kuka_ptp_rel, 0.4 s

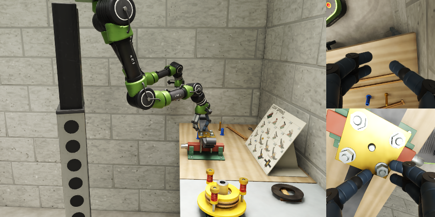R joints -25 12 84 -10 -60 -164, 564 -16 988, -4 -1 -100, -98 -19 4, 26, tips 0 -22 145, 12 21 147, -12 21 147. L joints 24 24 81 -18 -71 -151, 605 482 1067, -2 -3 -100, 61 79 -3, 25, tips 0 22 146, 12 -21 146, -12 -21 146. Torso joints 830. Base. Camera -45 -1309 1435, 28 93 -23, 96 -28 1

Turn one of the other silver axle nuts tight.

R: PTP_REL {A1 0.05, A2 0.13, A3 -0.94, A4 -0.04, A5 0.79, A6 0.10}
R: GRIP(24.8)
R: SET_thumb({thumb_x 0.0, thumb_y 0.9, thumb_z 0.7})
R: SET_index({index_x 0.0, index_y -2.6, index_z 0.0})
R: SET_middle({middle_x 0.0, middle_y -1.9, middle_z -0.4})
L: PTP_REL {A1 -0.01, A2 0.05, A3 -0.10, A4 -0.02, A5 0.03, A6 0.02}
